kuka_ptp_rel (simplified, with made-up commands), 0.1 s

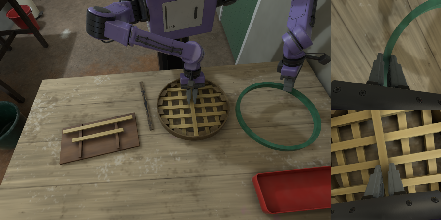R joints 118 27 63 107 67 82 65, 517 -74 39, 33 -6 -94, -19 -98 -1, 15. L joints 135 40 38 93 80 79 57, 594 312 84, 27 22 -94, 64 -77 0, 13. Torso joints 564. Camera 941 -255 702, -52 7 -85, 24 97 -6

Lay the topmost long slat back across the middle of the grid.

R: PTP_REL {A1 -0.23, A2 -0.24, A3 -0.03, A4 -0.20, A5 -0.10, A6 -0.13, A7 0.16}
R: GRIP(0.0)
L: GRIP(0.4)
